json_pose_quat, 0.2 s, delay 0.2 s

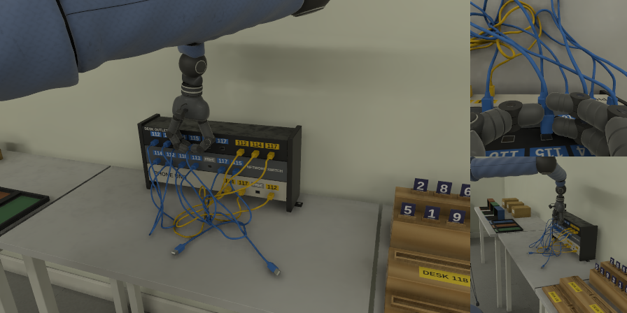R 803 -206 183, 3 14 -99, 8 99 14, 4, tips 0 -17 159, 15 6 160, -15 15 161. Base. Camera -197 -680 624, 87 29 -39, 30 -95 -4
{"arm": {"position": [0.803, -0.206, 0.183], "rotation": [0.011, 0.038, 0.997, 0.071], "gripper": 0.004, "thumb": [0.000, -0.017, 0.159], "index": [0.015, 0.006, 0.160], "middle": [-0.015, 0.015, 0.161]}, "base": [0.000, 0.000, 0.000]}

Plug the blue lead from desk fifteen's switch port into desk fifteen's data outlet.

{"arm": {"position": [0.807, -0.207, 0.183], "rotation": [0.013, 0.037, 0.998, 0.058], "gripper": 0.000, "thumb": [0.000, 0.005, 0.145], "index": [0.015, -0.012, 0.149], "middle": [-0.015, -0.005, 0.149]}}
